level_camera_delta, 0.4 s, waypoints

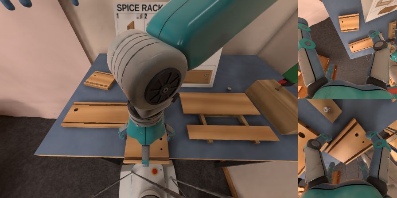R -6 282 85, -1 100 -5, -2 -5 -100, 97, tips 0 -54 123, 62 0 123, 0 56 123, -62 0 124. L -257 44 335, 0 100 -1, 93 0 38, 122, tips 0 68 123, 96 0 109, 0 -67 123, -96 0 109. Base. Head -5 52. Camera 330, 0 79 62, 100 0 0

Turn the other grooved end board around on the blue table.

R493453550502541504479t500506500i482500500m500482500r517500500 L505608521501444500478t500493501i500500500m500510501r500500500 E499500
